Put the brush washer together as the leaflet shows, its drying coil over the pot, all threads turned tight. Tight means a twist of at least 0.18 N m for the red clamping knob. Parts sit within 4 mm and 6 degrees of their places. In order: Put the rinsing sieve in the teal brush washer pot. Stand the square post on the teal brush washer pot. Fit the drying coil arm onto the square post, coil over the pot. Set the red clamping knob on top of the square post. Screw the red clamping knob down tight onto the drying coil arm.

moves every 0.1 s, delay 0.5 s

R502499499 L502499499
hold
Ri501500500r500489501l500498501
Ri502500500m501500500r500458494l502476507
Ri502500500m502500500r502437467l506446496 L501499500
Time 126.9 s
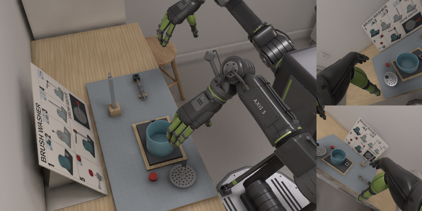C548 R517667477500600500407500463096t515488623i521606624m504606625r487607622l472604602e562663543 L520681393500600501593499537096t515512623i521394624m504394625r487393622l472396602e582649337

Rm502500500r503451448l507440468
Rl505463455
Rl501490466
hold
Rr500500498l500502495
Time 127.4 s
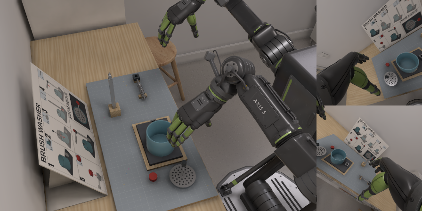C548 R517667477500600500407500463096t515488623i523605624m505606625r488561612l474575609e562663543 L520681393501600501593499537096t515512623i521394624m504394625r487393622l472396602e582649337

R501496500r500501496l501501497 L501497499
R501491500e500493500 L501491499e500492500
R502484499r500500498e500485501 L502483499e500484500
R502477499r500500499e500479500 L502477499e500478501
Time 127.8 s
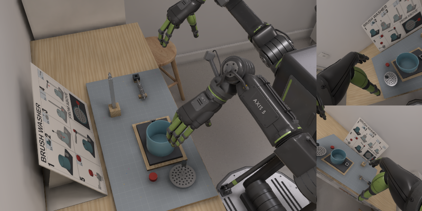C548 R517667477500600500407500463096t515488623i523606624m506606625r490540570l478538563e562663543 L520681393501600501593499537096t515512623i521394624m504394625r487393622l472396602e582649337

R501473499e500477499 L502474499e500478502
R501475499e500479499 L501476500e500479502
R502479499e500481500 L501479500e499480501
R502479500e500481501 L502479500e499480501
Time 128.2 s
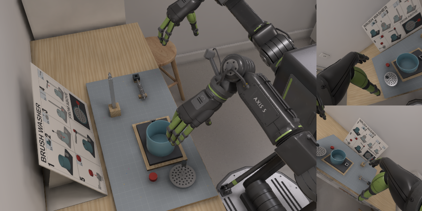C548 R517663477500600500407500463096t515488623i523606624m506606625r490540567l479539560e562659543 L520677393500600501593499537096t515512623i521394624m504394625r487393622l472396602e582645337

R501479500e500481501 L502479499e499480500
R502478499e500480500 L502479499e500479500
R502478499e500480500 L502479499e500479501
R502479499e500481500 L502479499e499481501
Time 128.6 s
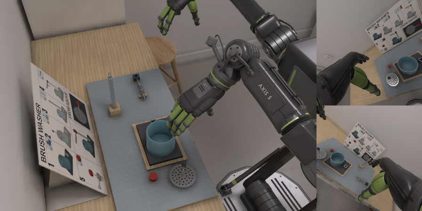C548 R517653477500600500407500463096t515488623i523606624m506606625r490540566l479539560e561649543 L520666393500600501593499537096t515512623i521394624m504394625r487393622l472396602e583636338

R502479499e500481501 L501479499e499481501
R502483499e501483502 L501483500e499482500
R502490500e502488502 L502490500e499486499
R501496500
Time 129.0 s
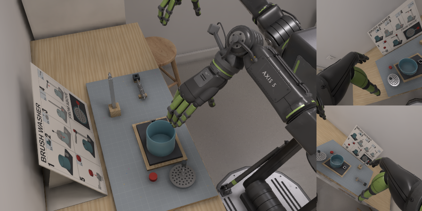C548 R516643477500600500407500463096t515488623i523606624m506606625r490540566l479539560e561640543 L520657393501600501593499537096t515512623i521394624m504394625r487393622l472396602e583627338

hold
hold
hold
hold
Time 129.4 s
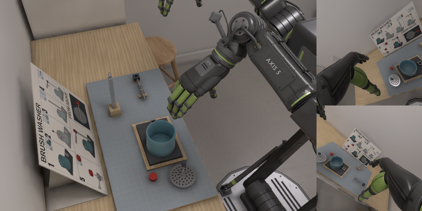C548 R517637477500600500407500463096t515488623i523606624m506606625r490540566l479539560e562633543 L520651393501600501593499537096t515512623i521394624m504394625r487393622l472396602e582619337

R503507488t500510501i500486501m500489500 L510498487
R503518477t500512501i500485501m500488500 L519498474
R503525467500501501500t500514501i501488500m500488500 L525499464
R503529461t500512500i501489500m500488500 L528499459
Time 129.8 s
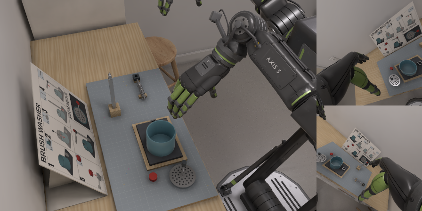C548 R516637477500600500407500463096t515488623i523606624m506606625r490540566l479539560e562633543 L520651393501600501593499537096t515512623i521394624m504394625r487393622l472396602e582619337

R503531460500501501500t500512500i500488500m500488500 L529499459
R503533462t500512500i500488500m500488500 L529499460e534506469
R503533462499502500500t500511500i500488500m500488500 L529499460
R504532462t500510500i500489500m500488500e481485476 L529498460
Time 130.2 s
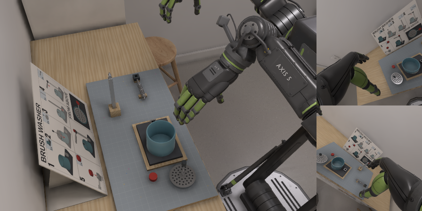C548 R517644468500600500407500464077t515500624i523591625m506594625r490540566l479539560e559632541 L527651383500600501593500537096t515512623i521394624m504394625r487393622l472396602e589621328

R504532461499501501500t500509500i500495500m500489500e480485472 L529498460
R503532461t500508500i500496500m500495500 L529499460
R503532461500501501500t500503500m500497500 L525500466
R502531462 L518499475
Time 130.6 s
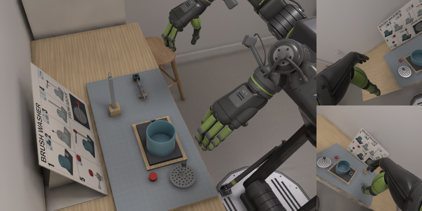C548 R517659451499600500406499466047t515515625i524576626m506579625r490540566l479539560e552627534 L539651365500600501593500537096t515512623i521394624m504394625r487393622l472396602e604624313

R502532463499501501500t500506499i499496499m500495499r500500498l500500499 L510499487
R502533463499502501500t500502500i500500499m500499500r500500499e478500453
R502532463i500501500e481502451
R502532463r500500501e483508451
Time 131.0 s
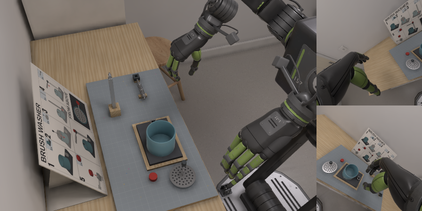C548 R518673434498600500406498467029t515524625i524568626m506569625r490540566l479539560e542622519 L550651349500600501593500537096t515512623i521394624m504394625r487393622l472396602e620630303

R503532463499501501500l500500501e485513451
R503531463e488516452
R502530464499501501500e491518455
R502529468e495519458 L501499501
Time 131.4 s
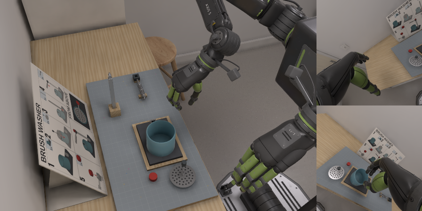C548 R518688417497600499405497469025t515527624i524567625m506567625r490540565l479539559e532622499 L553651345500600501593500537096t515512623i521394624m504394625r487393622l472396602e624632302

R502524478499501500500
R501520488
R500518496 L501498502
R500517501500500501500
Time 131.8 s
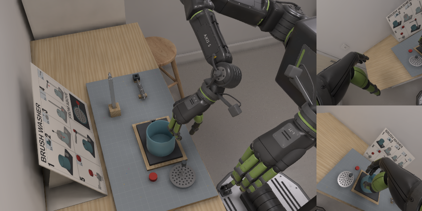C548 R518703400497600499405496470026t515526625i524568625m506567625r490540566l479539560e526628478 L553651345500600501593500537096t515512623i521394624m504394625r487393622l472396602e624631302

R501510502
hold
hold
hold
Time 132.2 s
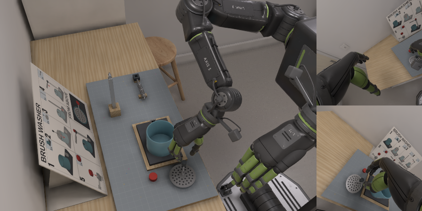C548 R519713392497600499404497471026t515526625i524568625m506567625r490540566l479539560e525635469 L553651345500600501593500537096t515512623i521394624m504394625r487393622l472396602e624631302

hold
R500498502 L501498503
R501497503
L501498503
hold
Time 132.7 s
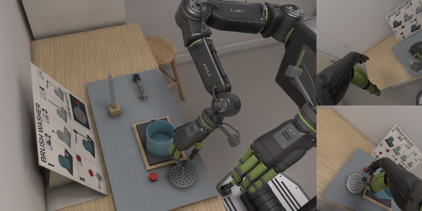C548 R519716392496600499404496471026t515526625i524568625m506567625r490540566l479539560e525637468 L553651345500600501593500537096t515512623i521394624m504394625r487393622l472396602e624632302

R500499501
hold
R500503501t500503500i500499500m500499500
R500510501t501507499i500497500m500497499r500500498l500500498
R500515501t500504500i500495500m500496500r499500500l500500499
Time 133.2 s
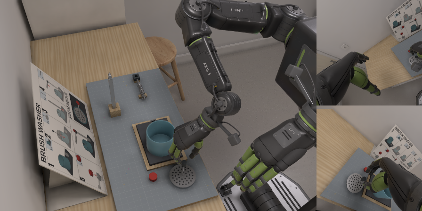C548 R519715393496600499404496471026t515526625i524568625m506567625r490540566l479539560e525637468 L553650345500600501593500537096t515512623i521394624m504394625r487393622l472396602e624631302

R501516501t500503499i500498499m500498499e499510495
R501512501t499500500i500498500m500498500r500500501l500500501e500505495
R500505502t500502500i500499500
R500501502t500506498i499496499m500497499r500500497l501500498
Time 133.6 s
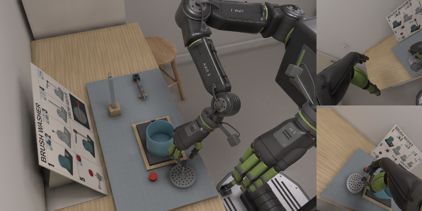C548 R519717393496600499404496471022t515529624i524567625m506566625r490540566l479539560e525638468 L553650345500600501593500537096t515512623i521394624m504394625r487393622l472396602e624631302

Rt500501500i500499500m500499500r500500499l501500500
R501499501t500503499i500498500m500498500r500500499l500500499
Rt501506498i500497499m500497499r500500497l500500497
Rm500496499l501500497
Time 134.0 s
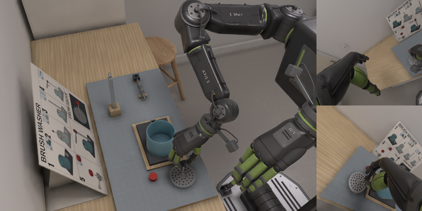C548 R519723393496600499404496471017t515532624i524563625m506563625r490540566l478539560e524641466 L553651345500600501593500537096t515512623i521394624m504394625r487393622l472396602e624631302

Rt500504499i500498500m500497499r500500497
Rr500500497l501501498
Rl500500498
Rt500505499m500497499r500501497l500500498
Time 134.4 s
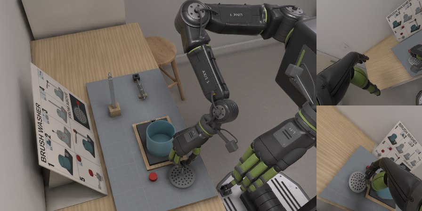C548 R519723393496600499404496471010t515535623i523561625m506561625r490540564l479539558e524641466 L553650345500600501593500537096t515512623i521394624m504394625r487393622l472396602e624631302

Ri499498499r500501497l500500498
Rt500506499l500501498
Ri500497499m500496499r500501498
Rl500501499
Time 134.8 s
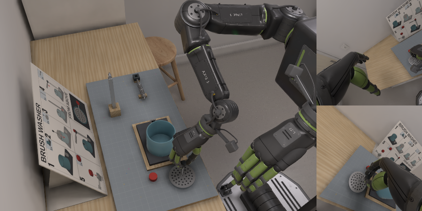C548 R519723393496600499404496471009t516536623i524560625m506561625r490540560l479540554e524641466 L553650345500600501593500537096t515512623i521394624m504394625r487393622l472396602e624631302

R500492502t500506498r499501499l500501499
R500479502t500507498m500495498r499502499
R501464501
R501453501e505472510
R499448504e507469513
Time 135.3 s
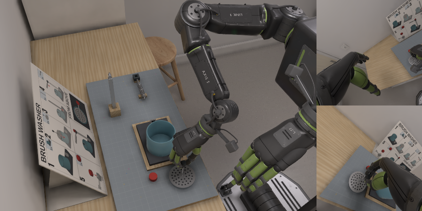C548 R519723393496600499404496471009t516536623i524560625m506560625r490541557l478541552e524641466 L553650345500600501593500537096t515512623i521394624m504394625r487393622l472396602e624631302

R496448509e507472520
R490460519e506480528
R481476533e504490540
R475489543e503501549
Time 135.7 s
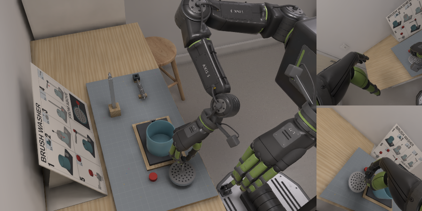C548 R519712393496600499404496471008t516537623i524559625m506560625r490543556l478542551e526633470 L553651345500600501593500537096t515512623i521394624m504394625r487393622l472396602e624631302

R473496547e505505551
R475499545
R480500537500501500500
R486505527
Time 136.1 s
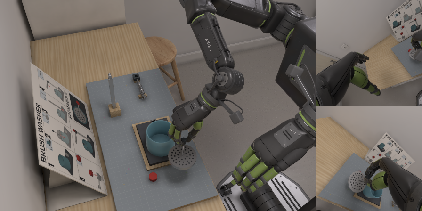C548 R515693398496600499404496471008t516537624i524559625m506560625r490543556l478542551e528624482 L553651345500600501593500537096t515512623i521394624m504394625r487393622l472396602e624631302

R492512514500500500500
R498513505
hold
hold
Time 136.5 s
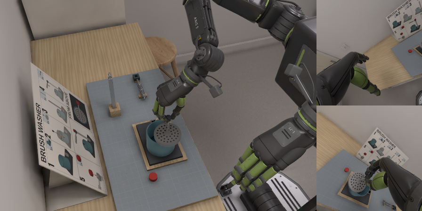C548 R504692418496600499404496471008t516537624i524559625m506560625r490543556l478542551e531627503 L553650346500600501593500537096t515512623i521394624m504394625r487393622l472396602e624631302

R501498500
hold
R501500500
R502504500
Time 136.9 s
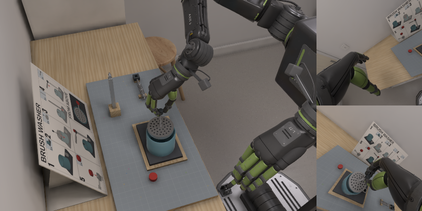C548 R501696423497600499404496472008t516537624i524559625m506560625r490543556l478542551e531630506 L553650345500600501593500537096t515512623i521394624m504394625r487393622l472396602e624631302

R502507500
R502510500e498502497
R502514501e497505497
R501519501e496509497
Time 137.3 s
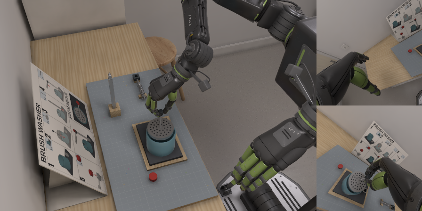C548 R501696423496600499404496472008t516537624i524559625m506560625r490543556l478542551e531630506 L553650345500600501593500537096t515512623i521394624m504394625r487393622l472396602e624631302

R501523501e495513496
R501526500e495513495
R501523500
R501517501
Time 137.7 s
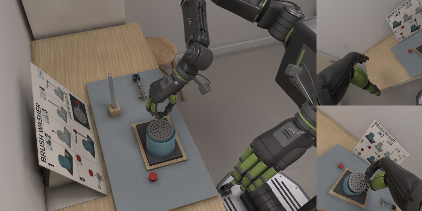C548 R501700423496600499404496472008t516537624i524559625m506560625r490543556l478542551e530632505 L553650345500600501593500537096t515512623i521394624m504394625r487393622l472396602e624631302

R501510501t500504499i499498500m500497499
R501509501t500501500i500499500m500499500
R501507500t500498500i500502500m500502500
Rt500497500i500504500m500503500
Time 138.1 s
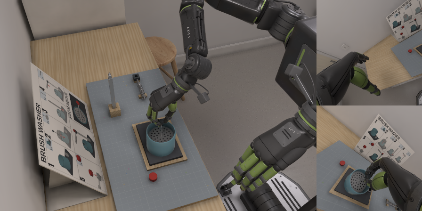C548 R501711423497600499404496472008t516537624i524559625m506560625r490543556l478542551e528637503 L553651345500600501593500537096t515512623i521394624m504394625r487393622l472396602e624632302

Ri500503500
R501499501i500501500
Rt500498500i500501500r500499502l500499501
Rt500497500r500498506l501498505
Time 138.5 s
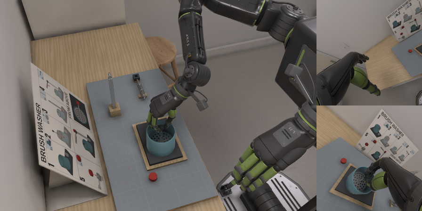C548 R501717423496600499404496472010t515535624i524559625m506561625r490543556l478542551e528640502 L553650345500600501593500537096t515512623i521394624m504394625r487393622l472396602e624631302

Rm500501500r500499504l500499504
R501500500i500501500r500499503l500499503
Rr500498504l500500502
Rt500499501
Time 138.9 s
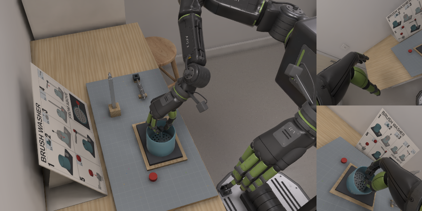C548 R501717423496600499404496472015t515533624i524563625m506564625r490543556l478541551e528640502 L553650345500600501593500537096t515512623i521394624m504394625r487393622l472396602e624631302

Rl501500502
Rr500500502
R501497501t500495500i500505501m500504500r500501501l501500502
R501486501r500501501
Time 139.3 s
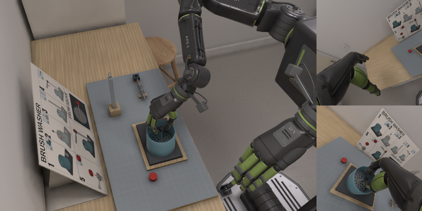C548 R501717423496600499404496472019t515530624i524564625m506564625r490540562l478540556e527640502 L553650345500600501593500537096t515512623i521394624m504394625r487393622l472396602e624631302

R500474503500499500500e505485506
R496478507502494504500t500499500i500501500
R491489513505487510500l500499501
R487498520508481514500
R483500524509478517500e511512529
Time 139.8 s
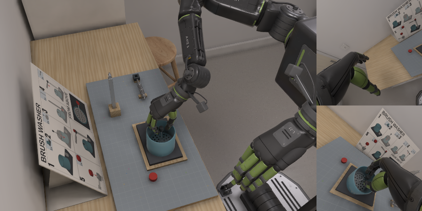C548 R501716423496600499404496472025t515527625i524567625m506567625r490540565l479540558e528639503 L553650345500600501593500537096t515512623i521394624m504394625r487393622l472396602e624631302

R482502526510477518500e513517532
R482503527510476518500e517520536
R483503526510476518500e519520533
R482504526510476518500e522520534
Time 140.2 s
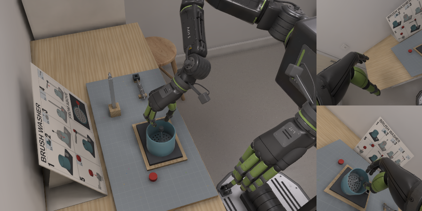C548 R498709427486599503410489459029t515525625i524569626m506568625r490540566l479539559e531636510 L553650345500600501593500537096t515512623i521394624m504394625r487393622l472396602e624631302

R481504527510476518500
R481502527509477518500
R481503528509476518500
R481504528510476518500
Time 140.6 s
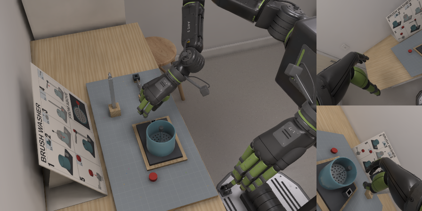C548 R489710439459591508435477428029t515525625i524569626m506568625r490540566l478539560e538644525 L553650345500600501593500537096t515512623i521394624m504394625r487393622l472396602e624631302

R483503525509479517500
R485502522508481515500
R486502520507482513500
R487502519507484512500
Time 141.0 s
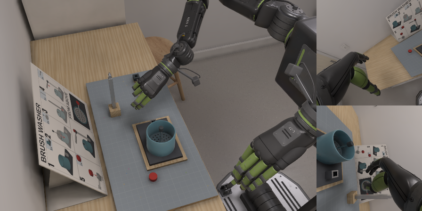C548 R479711450434575502471477407029t515525625i524569626m506568625r490540566l478539560e548650536 L553650346500600501593500537096t515512623i521394624m504394625r487393622l472396602e624631302

R489502517506487510500
R492500512504490508500
R496499507502494505500
hold
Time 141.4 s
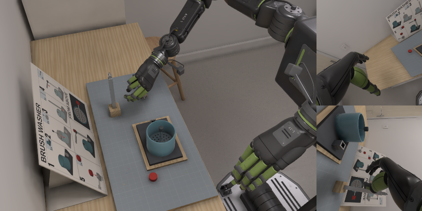C548 R471712461419557488507489401029t515525625i524569626m506568625r490540566l478539560e554656541 L553650346500600501593500537096t515512623i521394624m504394625r487393622l472396602e624631302

hold
R501499499500500500500
hold
R498500499t500503499i500498499m500499499
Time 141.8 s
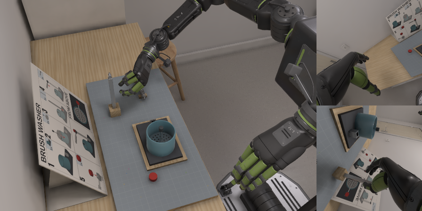C548 R466713467415547477526499403029t515525625i524569626m506568625r490540566l478539560e556660542 L553650346500600500593500537096t515512623i521394624m504394625r487393622l472396602e624631302

R490502497501499500500t501508498i499496499m500497499r500500499l501501499
R484503496501498500500t500501500i500499500m499500500r500500501l501500500
R483503495t500503500i500498500m500499500r500500499l500500499
R487502495t500506498i500497499m500497499r500500497l500500498
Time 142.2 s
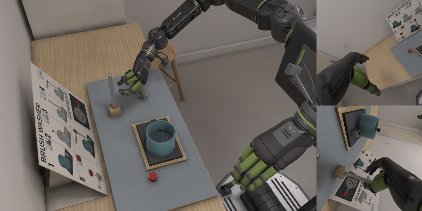C548 R466713467415547476527500404029t515525625i524569626m506568625r490540566l478539560e556660542 L553650346500600500593500537096t515512623i521394624m504394625r487393622l472396602e624631302

R494500497t501511497i499494498m500494498l501500497
Rt500497501i500501501m500501501r500500502l500500501
Rt500498501i500501501m500501501r500500502
Rt500504500i500498500m500499500r500501499l500501499
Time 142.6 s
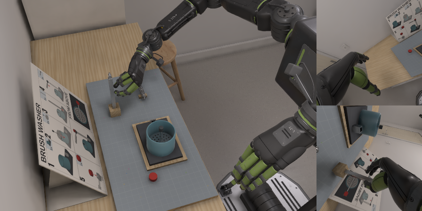C548 R460715466415547475529500404023t515529624i524566625m506567625r490540566l479539559e551662538 L553650346500600500593500537096t515512623i521394624m504394625r487393622l472396602e624631302

Rt501510497i499494498m500495498r500500497
Rt501509498r500500497
Rt500507498i500495499m500496499r500500497l501501498
Rl501501498
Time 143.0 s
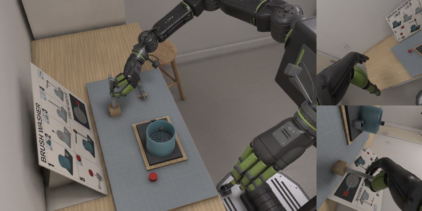C548 R458715465415547475528500404018t515532623i523565625m506565625r490540565l478539559e549662537 L553650346500600500593500537096t515512623i521394624m504394625r487393622l472396602e624631302

Rr500500497l500501498
R501499500t501508498i499495499m500496499l500500498
Rr500501497l500500498
Rl500501498
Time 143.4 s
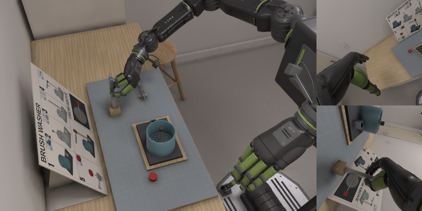C548 R458715465415547475528500404010t516537623i523562624m506562624r490540562l479540556e549662537 L553650346500600500593500537096t515512623i521394624m504394625r487393622l472396602e624631302

hold
Rt501509497i500494498m499496499r500501498l500501498
R501499499
hold
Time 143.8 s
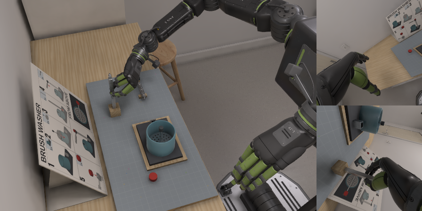C548 R458715465415547475528500404010t516536623i523561625m506562624r490541558l478541553e549663537 L553650346500600500593500537096t515512623i521394624m504394625r487393622l472396602e624631302

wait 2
R502498500
R502495500
R501491500
R501485499
R501480499
R502475498
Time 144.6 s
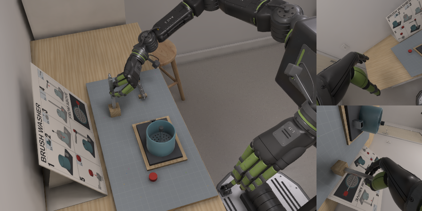C548 R458715465415547475528500404010t516536623i524561625m506562625r490542556l478542551e549662537 L553650346500600500593500537096t515512623i521394624m504394625r487393622l472396602e624631302

R504473495499500500500
R511480485496500502500
R518489474494500503500
R523495466492500504500
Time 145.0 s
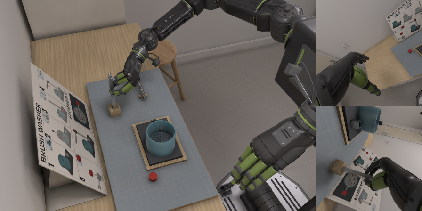C548 R458711465415547475528500404010t516536623i524561625m506562625r490542556l478542551e550660537 L553650346500600500593500537096t515512623i521394624m504394625r487393622l472396602e624631302

R524498463491501505500
R524501471492501504500
R522500480493500503500
R521499485493500504500
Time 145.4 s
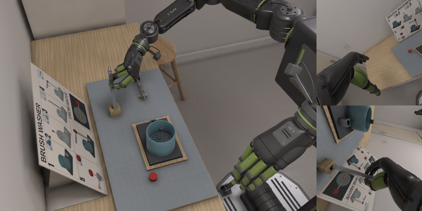C548 R461702461415545473528497404010t516536623i524561625m506562625r490542556l478542551e551658539 L553650346500600500593500537096t515512623i521394624m504394625r487393622l472396602e624631302

R521499488493500504500
R522499496493501503500
R522499501493501503500
R522500504494500504500
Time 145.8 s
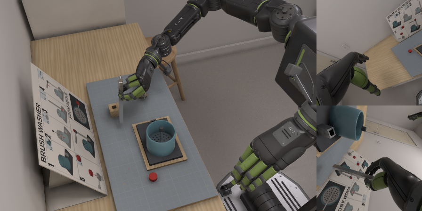C548 R470702447412536470528487405010t516536623i524561625m506562625r490542556l478542551e554668539 L553650345500600501593500537096t515512623i521394624m504394625r487393622l472396602e624631302

R523499506493500504500i498495499m500495498r499501500
R527499513493501503500
R528500518493501503500
R527500519493501504500
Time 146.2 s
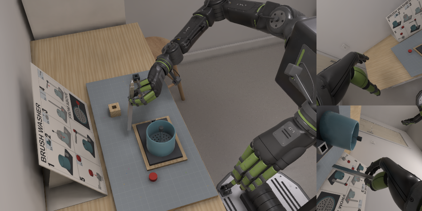C548 R479702443410529467528479406010t516536623i524561625m506562625r490542556l478542551e562681540 L553650346500600501593500537096t515512623i521394624m504394625r487393622l472396602e624631302

R524500518494501504500
R520499515495500503500e530506503
R515499511496500502500e522503502
R511499507497500501500e516503501
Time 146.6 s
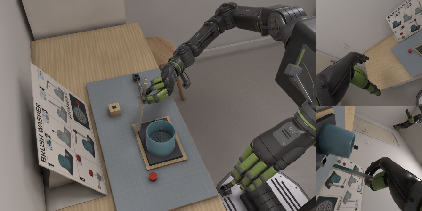C548 R490702447409521465529471409010t516536623i523561625m506561625r490543556l478542551e578691543 L553650346500600501593500537096t515512623i521394624m504394625r487393622l472396602e624631302

R508499505498500501500e512503500
R505499503e506502500
R502499501499500500500e503501500
R501499500e501501499
